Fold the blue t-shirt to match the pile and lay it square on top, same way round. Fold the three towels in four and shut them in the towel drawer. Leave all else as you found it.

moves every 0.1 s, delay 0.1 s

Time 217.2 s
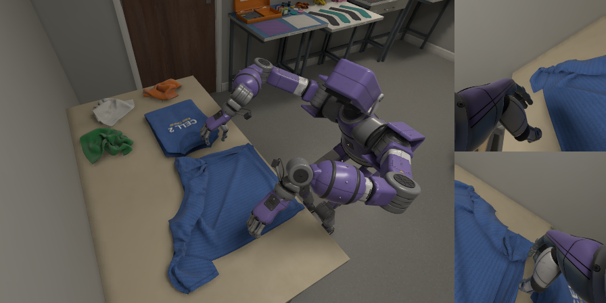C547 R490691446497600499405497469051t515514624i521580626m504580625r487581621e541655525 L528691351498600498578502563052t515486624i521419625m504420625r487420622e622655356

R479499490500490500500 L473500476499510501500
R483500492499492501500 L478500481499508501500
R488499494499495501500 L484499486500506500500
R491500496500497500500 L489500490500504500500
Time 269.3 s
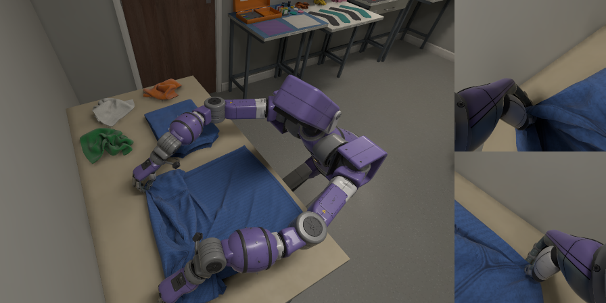C547 R420718403488599493413486453001t516542622i521558625m504558624r487557622e489679481 L461717305488599493587513547001t516458623i521441626m504443625r487443622e560679339

Rt500498500 Lt500503500m500499500
Lt501500500
Rt500498500i500503500m500503500r500504500 L500500500t501502500i500497500m500497500r500497500
Lm500497500
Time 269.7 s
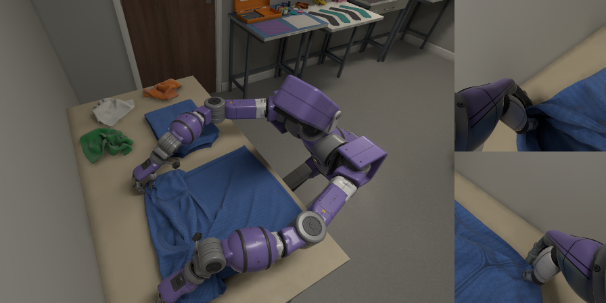C547 R420718403488599493413486453014t515532624i521561625m504561626r487561622e489679481 L460717305488599493587513547014t515468624i521439625m504439625r487439622e559679339

Lt500502500
hold
Rt500496500i500504500m500504500r500503500 Lt500504500i500496500m500497500r500496500
hold
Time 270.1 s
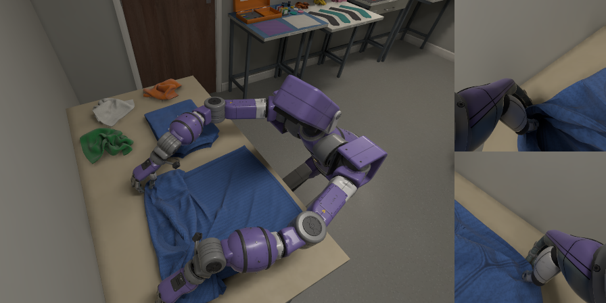C547 R420718403488599493413486453019t515530625i521564625m504564626r487565622e489679481 L460717305488599493587513547019t515470624i521436625m504436625r487436622e559679339

hold
hold
R500499500t500496500i500503500m500503500r500504500 L500499500t500503500i500497500m500496500r500497500
Lt500503500
hold
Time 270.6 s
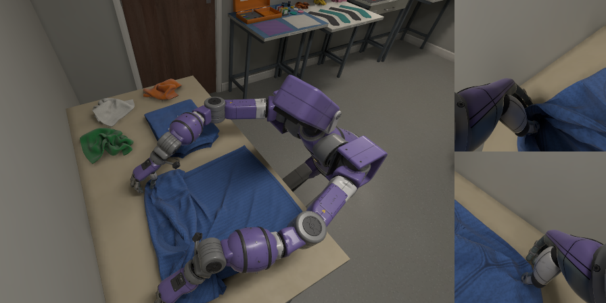C547 R420718403488599493413486453026t515526625i521568625m504568626r487568622e489679481 L460717305488599493587513547026t515474625i521432625m504433625r487432622e559679339

hold
R500499500t500496500i500504500m500504500r500503500 L500498500t500504500i500496500m500497500r500496500
R501496500 L500496500
R502488501t500496500i500504500m500504500r500504500 L502488501t500505500i500496500m500496500r500495500
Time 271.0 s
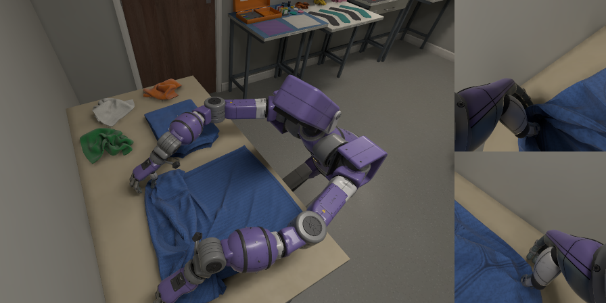C547 R420717403488599493413486453036t515521625i521572625m504573626r487573622e489679481 L460716305488599493587513547035t515478624i521428625m504428625r487427622e559679339

R503478502t500496500i500503500m500503500r500504500 L504478502t500504500i500497500m500496500r500496500e505487496
R505470503501500499500t500496500i500504500m500504500r500504500 L506470503t500504500i500496500m500496500r500496500e506483495
R507467504501500498500 L509467505501500499500t500503500e506483495
R511469505502500497500 L512470509502501497500e506486495
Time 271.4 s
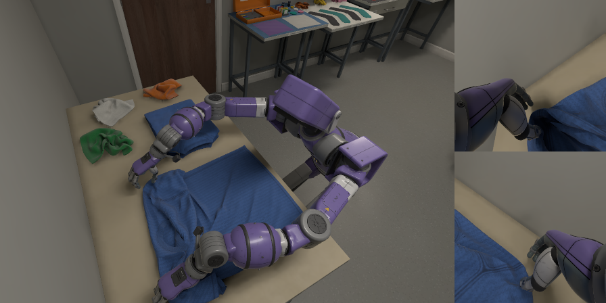C547 R422709404488599493413486453044t515517625i521576625m504577626r487577622e489675482 L462709306488599493587514547044t515482624i521424625m504423625r487423622e561675338

R514473506502500497500 L515473511502501496500m500499500e510485493
R517475506502500496500t501499500r500501500 L518476514502500496500t500501500
R518478508502500496500 L520479516502500497500
R518482507502500497500 L519483516502500497500
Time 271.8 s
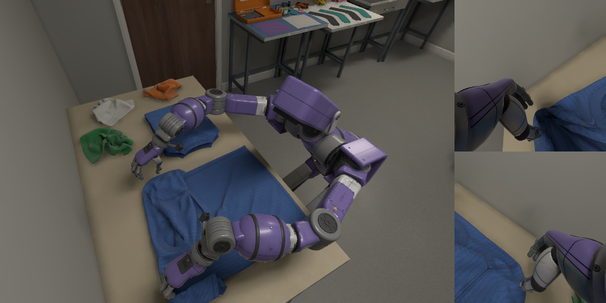C547 R428697407493600496412492453047t515516624i521578625m504578626r487579622e489670484 L469696311493600496588508547047t515484624i521422625m504422625r487422622e565669335

R517486507502500497500 L518487515502500497500
R514491505 L515491513
R510494504501500498500 L511494509501500498500
R507496502 L507496506
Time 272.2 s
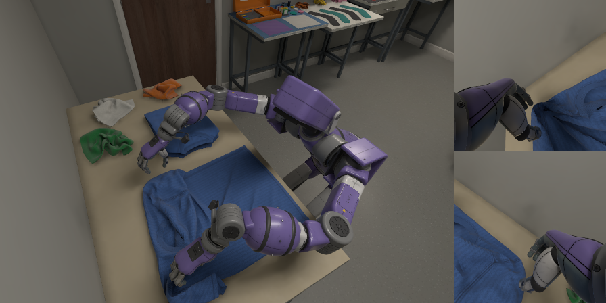C547 R435692409496600498412496453048t515515624i521578625m504578626r487579622e490666487 L476691317496600498588505547048t515485624i521422625m504422625r487422622e571667331

hold
hold
hold
hold
B501500500
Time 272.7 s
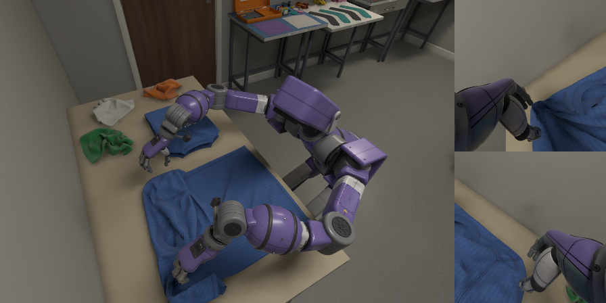C547 R436691410497600499412497453048t515515624i521578625m504578626r487579622e490666488 L477691318497600498588504547048t515485624i521422625m504422625r487422622e572666330

B509501500
B524502500
B540504500
B551505499
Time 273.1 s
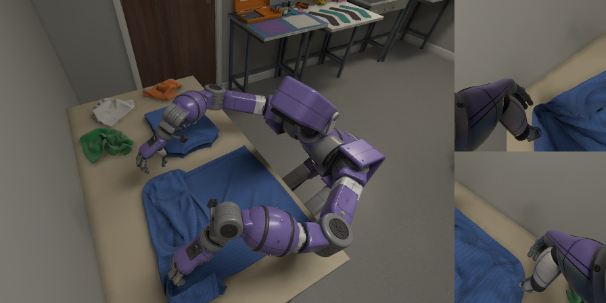C547 R434690408497600498412496453048t515515624i521578625m504578626r487579622e486666485 L475690317496600498588504547048t515485624i521422625m504422625r487422622e569666328

B555505499
B551504500
B540503500
B524502500
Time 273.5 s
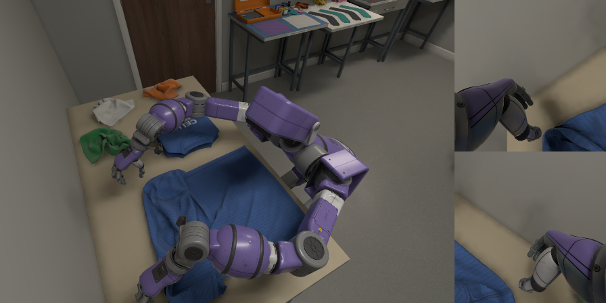C547 R413691395497600499412497453048t515515624i521578625m504578626r487579622e469666474 L454691303497600498588503547048t515485624i521422625m504422625r487422622e551666317

hold
hold
hold
hold
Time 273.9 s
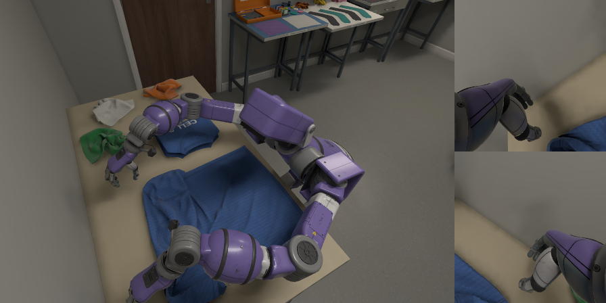C547 R411690393497600499412497453048t515515624i521578625m504578626r487579622e464666470 L451690302497600498588504547048t515485624i521422625m504422625r487422622e545666313

hold
hold
hold
R504501500 L501500502500501500500
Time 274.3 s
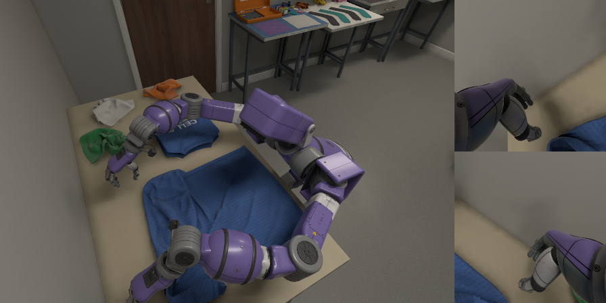C547 R410691393497600499412497453048t515515624i521578625m504578626r487579622e464666471 L451691301497600498588504547048t515485624i521422625m504422625r487422622e546666313

R509502499 L503501503500503500500
R514503499 L505502505500506500500
R518504499 L507503506500508500500
R524507499 L508506509500510500500
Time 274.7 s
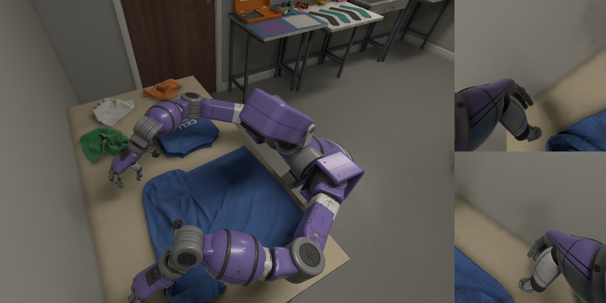C547 R414692393497600498412497453048t515515624i521578625m504578626r487579622e464666472 L452691303497600498591504542048t515485624i521422625m504422625r487422622e547667312

R527510498t500501500r500499500 L509508510500511500500t500499500m500501500
R528512498 L510511511500513500500
R528514498m500499500 L510512510500514500500r500501500
R526517498i500499500 L509516509501515499500i500501500
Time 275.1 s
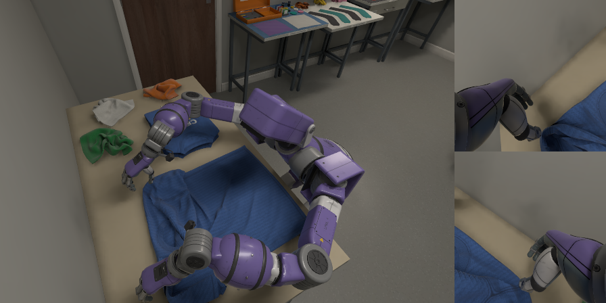C547 R424695392497600498412496453047t515516624i521578625m504578626r487578622e464668476 L455694306496600498596504529047t515484624i521422625m504422625r487422622e552670309

R523519498i500500501r500499500 L507518508501515500500i500500501
R520522499t500501500i500499500 L505520507500516500500t500499500i500501500m500501500
R517523499500499500500 L504521506500516500500i500501500
R513526499 L503525505500513500500
